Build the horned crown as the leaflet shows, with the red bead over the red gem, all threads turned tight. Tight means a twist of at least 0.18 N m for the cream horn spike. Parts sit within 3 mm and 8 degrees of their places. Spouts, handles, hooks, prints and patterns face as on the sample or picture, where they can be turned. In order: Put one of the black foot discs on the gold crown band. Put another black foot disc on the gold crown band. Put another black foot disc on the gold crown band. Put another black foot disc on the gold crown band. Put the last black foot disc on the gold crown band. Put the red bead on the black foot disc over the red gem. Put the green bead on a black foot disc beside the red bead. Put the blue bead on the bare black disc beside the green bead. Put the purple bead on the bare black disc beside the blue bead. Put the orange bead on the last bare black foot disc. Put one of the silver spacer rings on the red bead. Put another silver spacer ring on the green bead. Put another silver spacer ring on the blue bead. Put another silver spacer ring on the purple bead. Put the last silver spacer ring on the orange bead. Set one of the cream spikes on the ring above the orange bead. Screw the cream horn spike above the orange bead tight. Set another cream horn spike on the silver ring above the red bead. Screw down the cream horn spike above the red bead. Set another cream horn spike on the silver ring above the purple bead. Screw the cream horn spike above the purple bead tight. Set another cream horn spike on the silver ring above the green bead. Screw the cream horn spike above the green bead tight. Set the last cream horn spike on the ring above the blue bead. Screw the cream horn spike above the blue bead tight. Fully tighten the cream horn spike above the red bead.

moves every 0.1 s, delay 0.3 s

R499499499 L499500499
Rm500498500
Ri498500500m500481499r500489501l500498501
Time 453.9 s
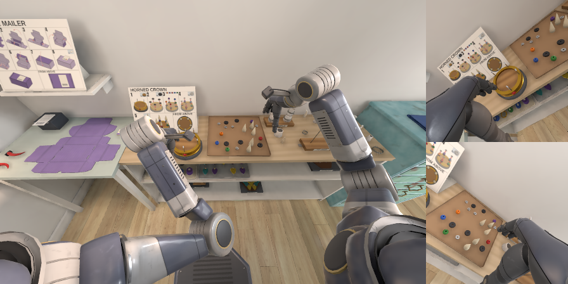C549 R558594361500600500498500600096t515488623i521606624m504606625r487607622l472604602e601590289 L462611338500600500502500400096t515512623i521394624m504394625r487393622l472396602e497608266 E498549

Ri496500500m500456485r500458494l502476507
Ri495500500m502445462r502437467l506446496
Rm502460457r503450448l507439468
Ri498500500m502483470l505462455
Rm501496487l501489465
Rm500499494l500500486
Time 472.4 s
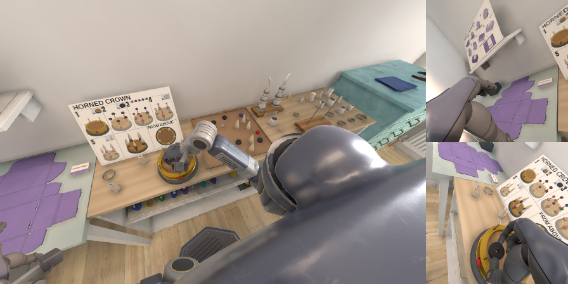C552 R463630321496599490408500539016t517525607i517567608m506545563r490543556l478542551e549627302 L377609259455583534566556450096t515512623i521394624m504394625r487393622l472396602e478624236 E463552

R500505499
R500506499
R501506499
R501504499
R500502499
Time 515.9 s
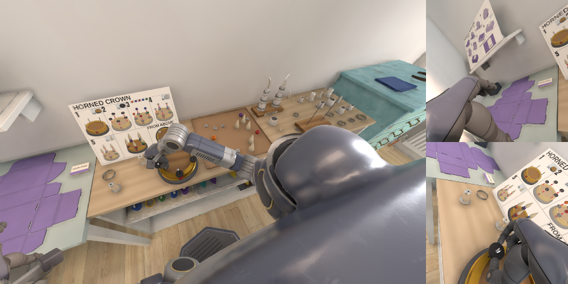C552 R441638328495599490410500543017t517525607i517567608m506545563r490542556l478542551e536622314 L377609259455583534566556450096t515512623i521394624m504394625r487393622l472396602e478623236 E463552

Rt500497500i500502500
R500501499t500496500i500504500
Rt499495501i499504500
Rt499498500i499504500m500499503r500499502l500499501
Rt500500499m500499506r500497503l501497503
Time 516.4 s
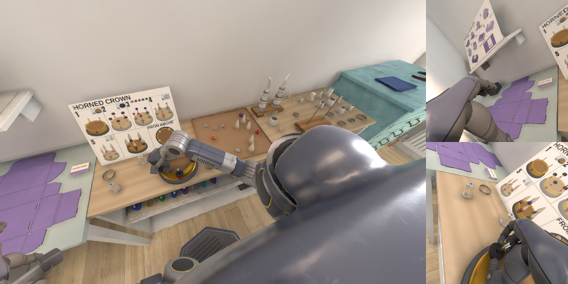C552 R441645328495599490410500543019t516523607i517569608m506545563r490542556l478542551e538625309 L377609259455583534566556450096t515512623i521394624m504394625r487393622l472396602e478624236 E463552

Rm500500506r500499506l501498505
Rm500500506r500499504l500499503
R502500500m500500505r500500503l500500502
Rr500500502l500500502
Rm500500502r500500502
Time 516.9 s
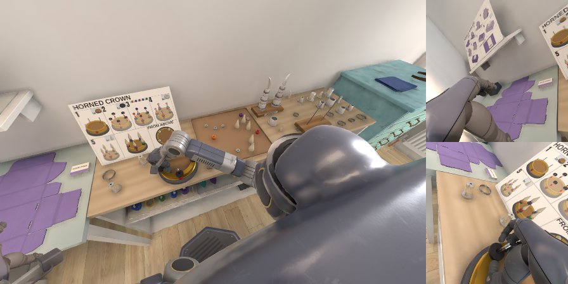C552 R441645328495599490410500543024t516520606i516574608m506544569r490540561l479539555e538625309 L377609259455583534566556450096t515512623i521394624m504394625r487393622l472396602e478624236 E463552

Rr500500502
Rm500500501r500500502l501500502
R500496499r500500502
R500489499r500500502
R500477499l500500501
R501463499
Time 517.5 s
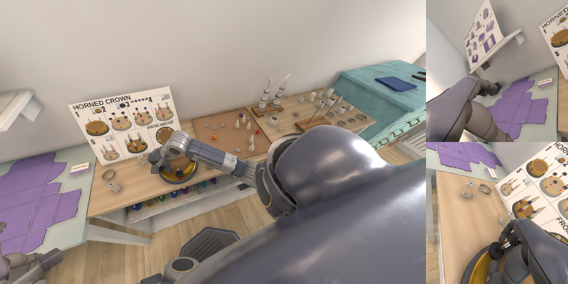C552 R441645328495599490410500543024t516520606i516574608m506544574r490540565l479539558e538625309 L377609259455583534566556450096t515512623i521394624m504394625r487393622l472396602e478624236 E463552

R510461504500502500500
R525471512500505500500
R538485519500507500500t500502500i500498499e522501496
R545496522500508500500t500504499i501495498m500500498r500500498l500500499
R547502523499508500500t500501500i500498499m500499500r500500499l501500500
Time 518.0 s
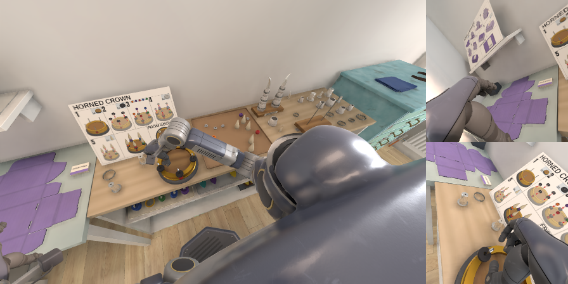C552 R444630329495599491410500545024t516520606i516574608m506544574r490540566l479539559e536621316 L377609259455583534566556450096t515512623i521394624m504394625r487393622l472396602e478624236 E463552

R547504524499508500500i500500501m500500501r500500501
R547504524500509499500t500499501i500502501m500500501r500500501l500500501
R547503524501509499500e516506478
R547503524501508499500e515504480
R547503523500508500500e511504482
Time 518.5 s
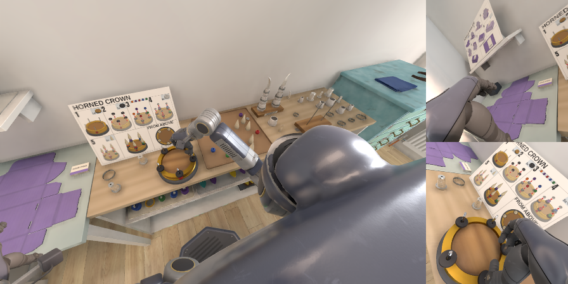C552 R469629342493599491419499558020t516522606i517571608m506543574r490540566l479539559e548625306 L377609259455583534566556450096t515512623i521394624m504394625r487393622l472396602e478624236 E463552

R547504523500509500500e509503485
R546504523500509499500e509501489
R546503524500509499500
R547503524500509500500
R547503524500508500500
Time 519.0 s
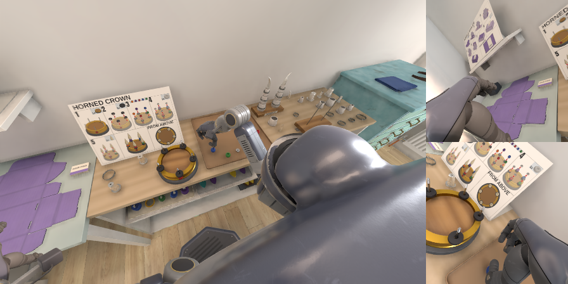C552 R495631355492599493429499571021t516522607i517572608m506544574r490540566l478539560e555628294 L377609259455583534566556450096t515512623i521394624m504394625r487393622l472396602e478624236 E463552

R547503523500508499500
R546503523500509499500e513494502
R546503523501509500500e514493503
R547503523501509500500e514493504
R547503523500509500500e513491506
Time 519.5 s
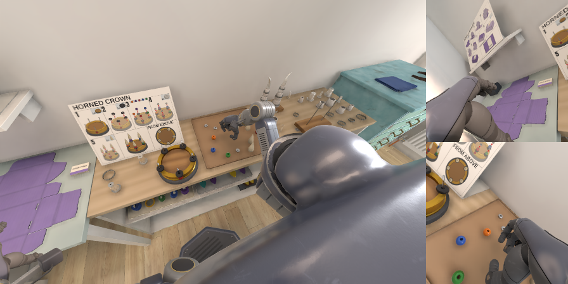C552 R521634368491599493442500581021t516522607i517572608m506544574r490540566l478539560e559627291 L377609259455583534566556450096t515512623i521394624m504394625r487393622l472396602e478624236 E463552

R546502523500509500500e513490508
R546503524501509499500e514490509
R546505523501509499500e513490509
R545508522500509500500e511490508
R536516517500507500500
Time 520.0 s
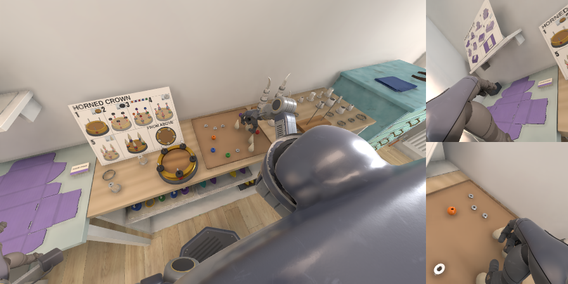C552 R547636381489599495456500590021t516522607i517572608m506544574r490540566l478539560e567623293 L377609259455583534565556450096t515512623i521394624m504394625r487393622l472396602e478623236 E463552

R523528511501504499500
R511530505501502499500
R503523501
R500513499
R499505498
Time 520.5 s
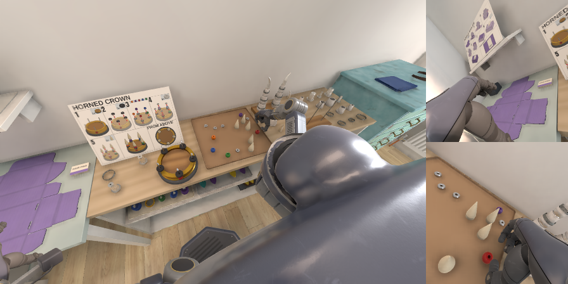C552 R566646390489599496468500595021t516522607i517572608m506544574r490540566l478539560e571619297 L377609259455583534565556450096t515512623i521394624m504394625r487393622l472396602e477624236 E463552

hold
R500499499
hold
R500501499
R499505499
R499510499
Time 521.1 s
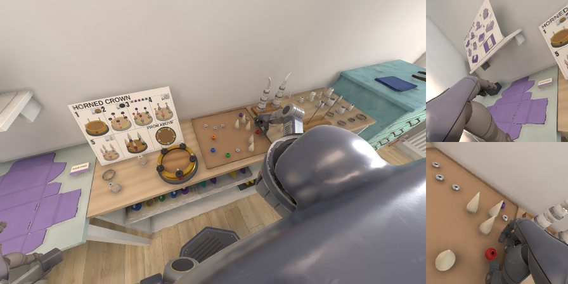C552 R567651390490599497468500595021t516522607i517572608m506544574r490540566l478539560e570621295 L377609259455583534566556450096t515512623i521394624m504394625r487393622l472396602e478624236 E463552

R499514499
R500513499t501505500i500495500
R500510499
R500506499i501495500
R500502499i500495500
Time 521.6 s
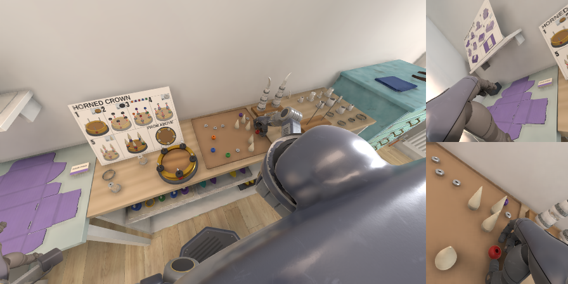C552 R566656391490599497468500595021t516522607i517572608m506544574r490540566l478539560e568622295 L377609259455583534566556450096t515512623i521394624m504394625r487393622l472396602e478624236 E463552

Rt500501500i501495500
Rt500502500i500495500
Rt499500499i500499499
Rt500502498i500498498m500500497r500500497l501500497
Rt500503498
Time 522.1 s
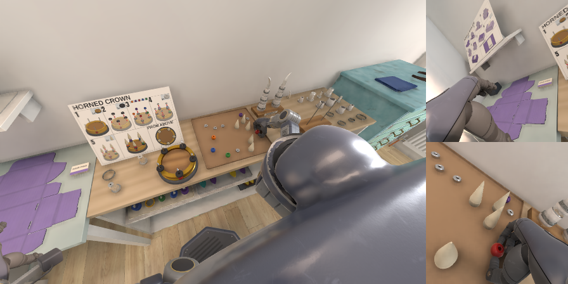C552 R567659391490599497468500595012t517527607i518564608m506544574r490540566l478539560e568622294 L377609259455583534566556450096t515512623i521394624m504394625r487393622l472396602e478624236 E463552

Rt501505499i501495499m500500497r500500497
Rm500500497r500500497l501500497
R499498499i501494498m500500497r500500497
Rt500505498m500500497r500500497
R499499498i501494497m500500497r500500497l500500498
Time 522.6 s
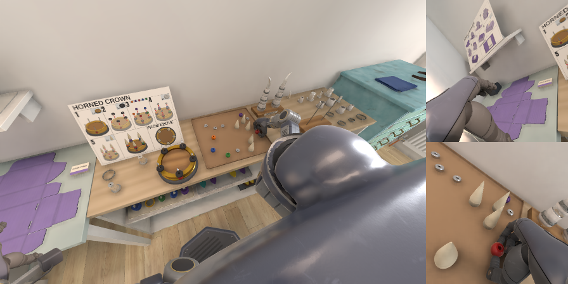C552 R567659391490599497468500595011t517528606i518564608m506544571r490540563l479539557e568622294 L377609259455583534566556450096t515512623i521394624m504394625r487393622l472396602e478624236 E463552

Rm500500497l500500498
Ri501493497m500500497r500501497l500501498
R500498499m500500497
R500493499m500501498l500501499
R500485499t500505498m500501498r499501499l500501499
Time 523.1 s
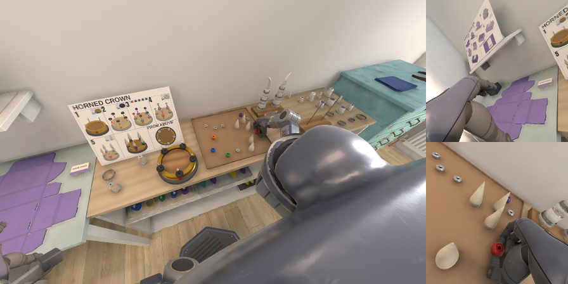C552 R566659390490599497468500595010t518529606i518564608m506544566r491540559l479539553e567622294 L377609259455583534566556450096t515512623i521394624m504394625r487393622l472396602e478624236 E463552

R500471499e510493504
R498459498r499501499l500501499
R490455492500499500500r500502499
R480457485500497500500
R468470477500495500500
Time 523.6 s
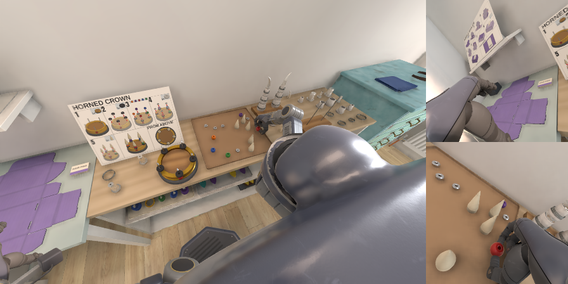C552 R566650390490599497468500595010t518529606i518564608m506545563r490541557l479541551e569621295 L377609259455583534566556450096t515512623i521394624m504394625r487393622l472396602e478624236 E463552

R460485470500493500500
R456494467499493501500e487512485
R455495467499493501500e486511485
R455495468500493500500e484511487
R454496468500493500500e483511488
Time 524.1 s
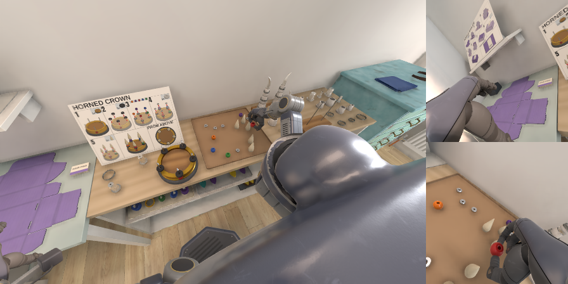C552 R551634380490599496460499592010t518529606i518564608m506545562r490543556l478542551e569622294 L377609259455583534566556450096t515512623i521394624m504394625r487393622l472396602e478624236 E463552

R455496467499493500500
R455495467499493500500
R455495467500493501500
R455495467500493501500
R455495468500492500500e488505495
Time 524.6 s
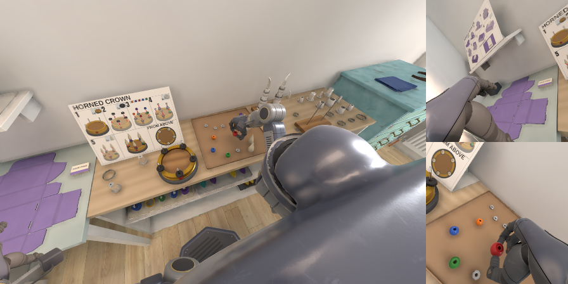C552 R526632363491599495449500586010t518529606i518564608m506545562r490543556l478542551e560628286 L377609259455583534566556450096t515512623i521394624m504394625r487393622l472396602e478623236 E463552

R455495468500493500500e491503498
R456495468500493500500
R455496467499493500500
R455496468499493500500
R456495468500493501500
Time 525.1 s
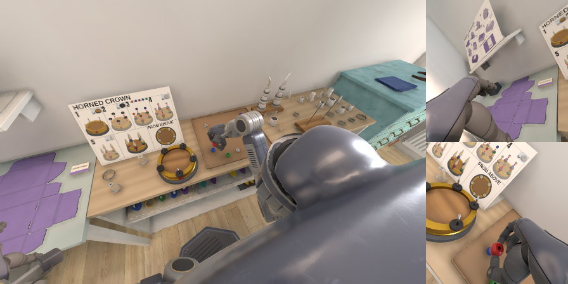C552 R500629346492599494438500578010t518529606i518564608m506545562r490543556l478542551e551632283 L377609259455583534566556450096t515512623i521394624m504394625r487393622l472396602e478624236 E463552

R456495468500493501500
R456496468500493500500e496493529
R461498471500493500500e494493528
R468501476500494501500e491495519
R479506484
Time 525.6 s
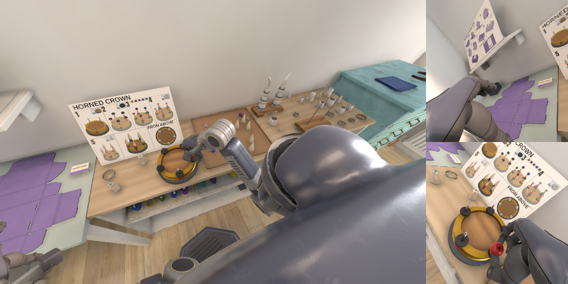C552 R475627329493599492428500569010t518529606i518564608m506545562r490543556l478542551e547631289 L377609259455583534566556450096t515512623i521394624m504394625r487393622l472396602e478624236 E463552

R490509492
R496506496
hold
hold
hold
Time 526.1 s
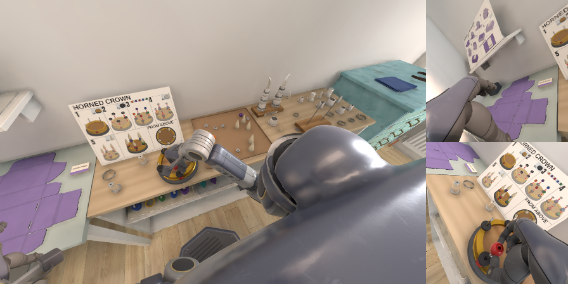C552 R463630320493599492423500564010t518529606i518564608m506545562r490543556l478542551e544630296 L377609259455583534566556450096t515512623i521394624m504394625r487393622l472396602e478623236 E463552

hold
hold
R502500500
hold
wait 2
R501501499
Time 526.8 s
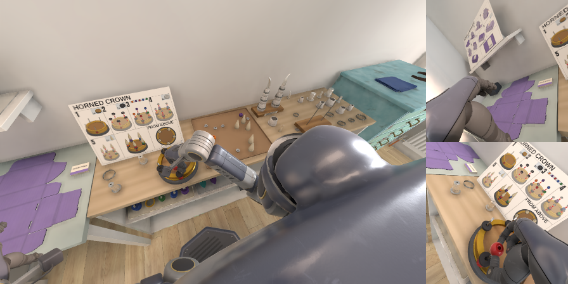C552 R463630321493599492424500564010t518529606i518564608m506545562r490543556l478542551e544630295 L377609259455583534566556450096t515512623i521394624m504394625r487393622l472396602e478624236 E463552

R502502500
R503503500
R502504500
R501504500
R501504500
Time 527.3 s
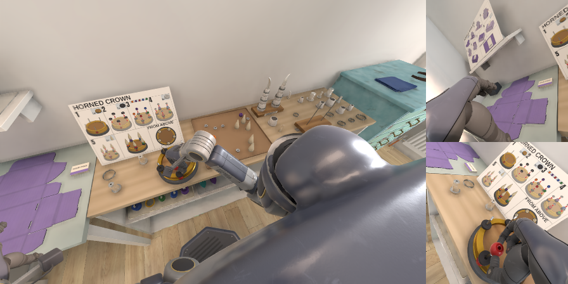C552 R463631321493599492423500564010t518529606i518564608m506545562r490543556l478542551e544631294 L377609259455583534566556450096t515512623i521394624m504394625r487393622l472396602e478624236 E463552

R501504499
R500504499
R500503499
R500502499
hold
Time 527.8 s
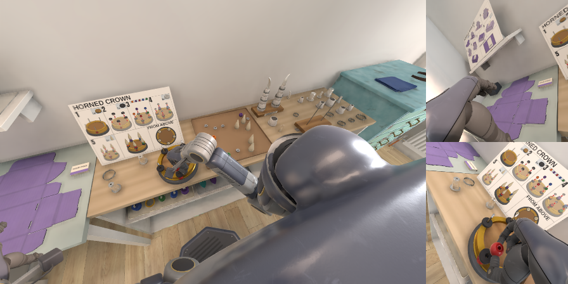C552 R464633321493599492423500564010t518529606i518564608m506545562r490543556l478542551e544632289 L377609259455583534566556450096t515512623i521394624m504394625r487393622l472396602e478624236 E463552

hold
R501504499
R501510499
R501516499
R500518499t500504499i501494498
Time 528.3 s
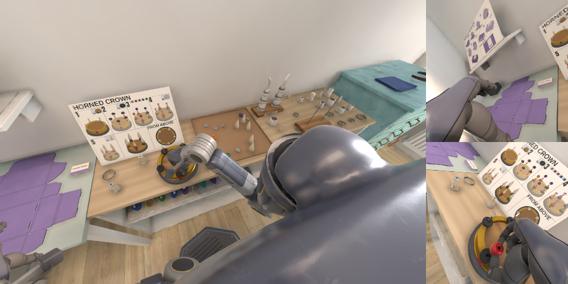C552 R464635321493599492423500564010t517529606i518564608m506545562r490543556l478542551e544632287 L377609259455583534566556450096t515512623i521394624m504394625r487393622l472396602e478624236 E463552

R500514499t500501499i500498499
R500508498t500499500i500501500
R501504499t500498500i500502500
Rt500496500i500503500
Rt500495500i500503499
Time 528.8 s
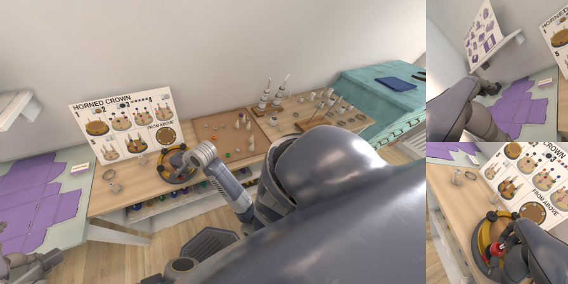C552 R464642321493599491424500564011t518529607i517565608m506545562r490543556l478542551e535634267 L377609259455583534566556450096t515512623i521394624m504394625r487393622l472396602e478624236 E463552

Rt499497500i499504500m500499505r500498504l500499504
R500498499m500499506r500499504l500499503
R500493499i500501500m500501507r500498507l501498506
R501486499m500500506l500500503e536500559
R504474501m500500505r500500503l500500503e535492578
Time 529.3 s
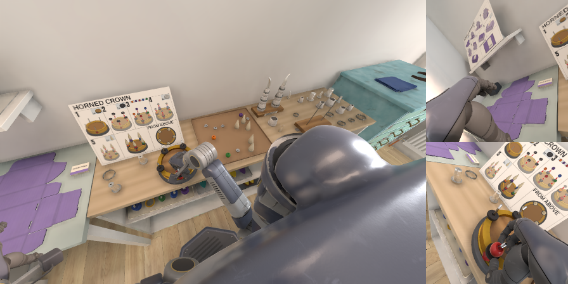C552 R464643321493599492423500564018t517524607i517570608m506544565r490542558l478541553e532634262 L377609259455583534566556450096t515512623i521394624m504394625r487393622l472396602e478624236 E463552

R506463503500499500500r500500502l500500502
R518473510500496500500m500500502r500500502
R533491518500493500500t500498500i499502500
R543504523499491500500r500500501l500500501
R545510524500490500500r500500501
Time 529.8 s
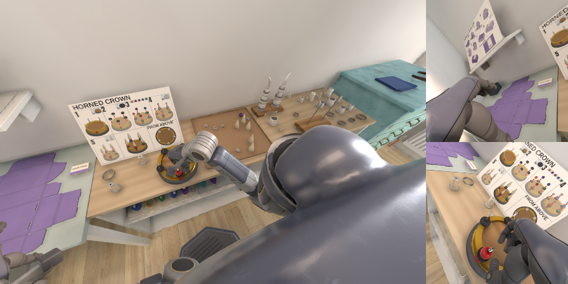C552 R466631322493599492422500563018t516524607i517570608m506544573r490541564l478540558e545631291 L377609259455583534566556450096t515512623i521394624m504394625r487393622l472396602e478624236 E463552

R545512525500491500500
R544512525500491500500l501499501e512498493
R544512525500490499500e518495502
R544512524500490499500e520493506
R544512524500491500500e521492508
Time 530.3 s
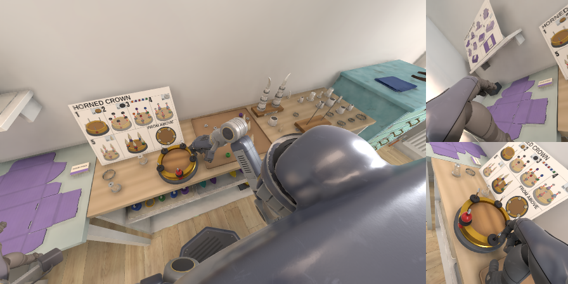C552 R489634335494599490413500550021t517522607i517572608m506544574r490540566l478540559e549632282 L377609259455583534566556450096t515512623i521394624m504394625r487393622l472396602e478624236 E463552

R543513524501491500500e522491510
R537519521501492500500
R529525516500494500500
R516523509
R506517503501499499500
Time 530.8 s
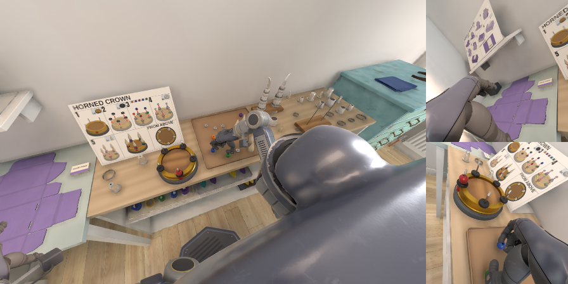C552 R513642348496599490406500533021t517522607i517572608m506544574r490540566l479539560e560629284 L377609259455583534566556450096t515512623i521394624m504394625r487393622l472396602e478623236 E463552

R501509499
hold
hold
hold
hold
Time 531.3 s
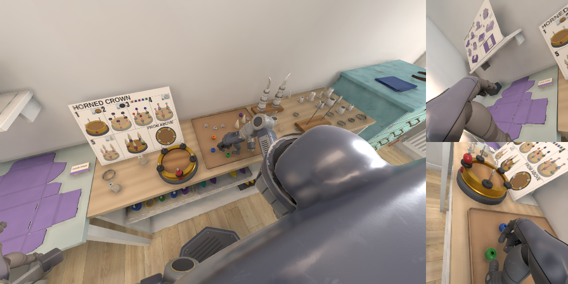C552 R520651352497599490404500530021t517522607i517572608m506544574r490540566l479539560e561628283 L377609259455583534566556450096t515512623i521394624m504394625r487393622l472396602e478624236 E463552

hold
hold
R499499499
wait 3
R500504498
R500509498
R500513499
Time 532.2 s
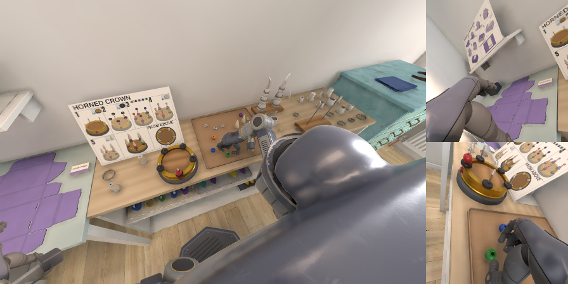C552 R519651352497599490404500530021t517522607i517572608m506544574r490540566l479539560e561628283 L377609259455583534566556450096t515512623i521394624m504394625r487393622l472396602e478624236 E463552

R500514499t501504500i501496500e487505496
R500512499t501505500i501495500e485506496
R500509499i501495500e489504498
R500504499i500495500
R500500498500500500500t500502500i500495500
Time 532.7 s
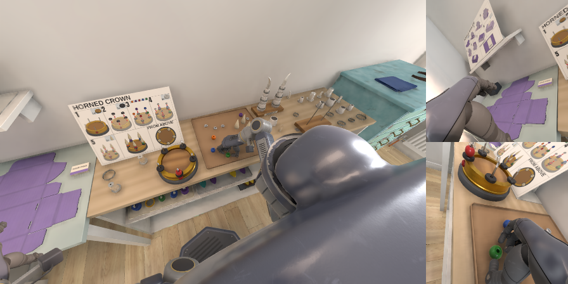C552 R519657351497599490404500530018t517524607i517570608m506544574r490540566l479539560e557630281 L377609259455583534566556450096t515512623i521394624m504394625r487393622l472396602e478624236 E463552

Ri501495500
Rt499500499i500499499l500500499
Rt500502498i501497498m500500497r500500497l500500498
Rt500503498l501500497
Rt501505498i501495498m500500497r500500497
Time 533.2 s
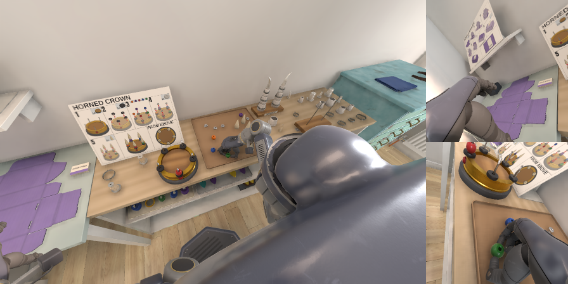C552 R519659351497599490404500530013t517526607i518564609m506544574r490540566l479539560e554631280 L377609259455583534566556450096t515512623i521394624m504394625r487393622l472396602e478624236 E463552

R500494499t501504499m500500497r500500497l501501497
R500487499i501494498m500500497r500500497
R500475499m500500497r500500497l500500498
R498465499m500500497r500500497l500500498
R493458497m500500497l500500498
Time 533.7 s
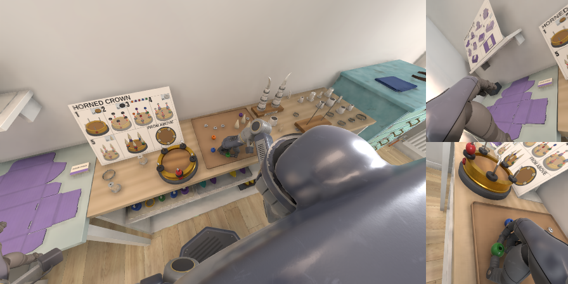C552 R519657351497599490404500530011t518528606i518564608m506544570r490540562l479539556e554631280 L377609259455583534566556450096t515512623i521394624m504394625r487393622l472396602e478624236 E463552

R486456494500501500500m500500497r500501497l500501498
R473464491500503500500
R460475487500505500500t500504498i501493497m500501498l500501499e498497512
R454483485500505500500m500501498r499501499l500501499
R453487484500505500500
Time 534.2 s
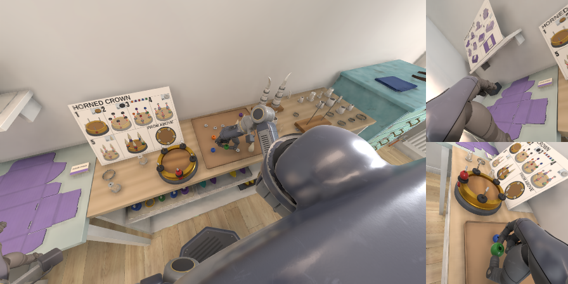C552 R515637350497599490405500531011t518529606i518564608m506544565r491541558l479540553e560628288 L377609259455583534565556450096t515512623i521394624m504394625r487393622l472396602e478624236 E463552

R452489484500506501500r499501499l500501499
R453490484500506501500
R459493486500505501500
R467497489500504501500
R479503492i501492497r500501500
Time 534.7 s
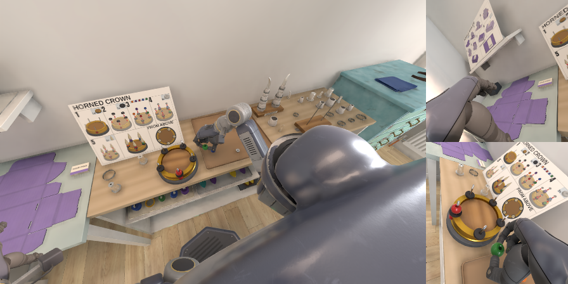C552 R489629343496599490408500540011t518529606i518564608m507545563r490542556l478542551e556627295 L377609259455583534566556450096t515512623i521394624m504394625r487393622l472396602e478624236 E463552

R489507495500501500500e498501498
R496506497e501501498
R500502499e500501499
hold
hold
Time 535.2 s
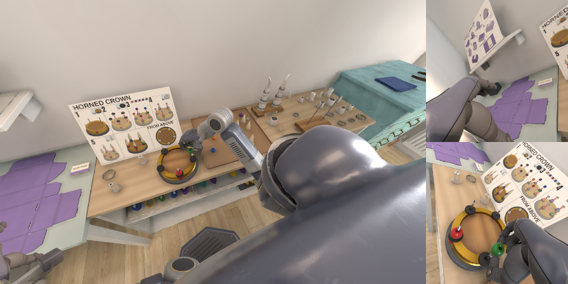C552 R476630339495599490411500545011t518529606i518564608m507545563r490543556l478542551e552627300 L377609259455583534566556450096t515512623i521394624m504394625r487393622l472396602e478623236 E463552

hold
hold
hold
R501500500
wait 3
R501500499
R502502500
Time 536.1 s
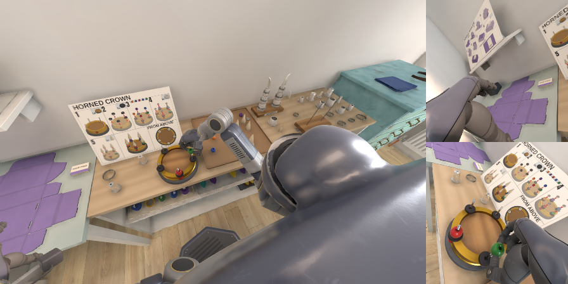C552 R476630339495599490411500545011t518529606i518564608m507545563r490543556l478542551e552627299 L377609259455583534566556450096t515512623i521394624m504394625r487393622l472396602e478624236 E463552

R502503500
R501504499
R500504499
R500504499
R500503499
R500503499
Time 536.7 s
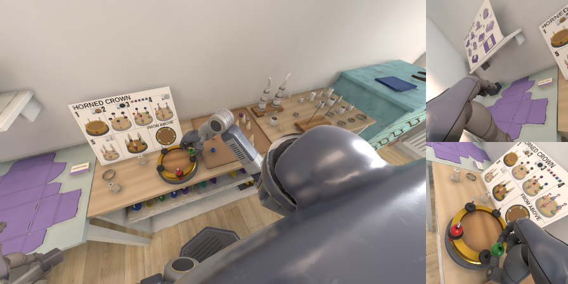C552 R477632339495599490411500545011t518529606i518564608m507545563r490543556l478542551e552628298 L377609259455583534566556450096t515512623i521394624m504394625r487393622l472396602e478624236 E463552

R501503499
hold
hold
hold
R500504499
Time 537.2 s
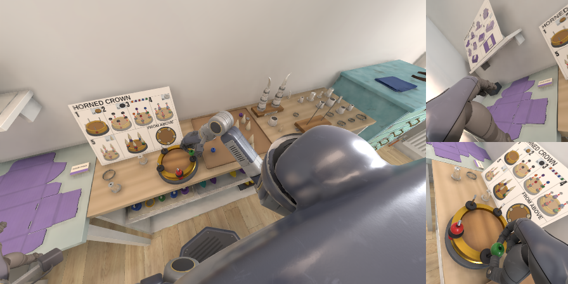C552 R477634340495599490411500545011t518529606i518564608m507545563r490543556l478542551e551629296 L377609259455583534566556450096t515512623i521394624m504394625r487393622l472396602e478624236 E463552

R500510499
R500515499
R500518499t500503499i501494497
R500514498t500501500i500498499
R501509499t500499500i500501500
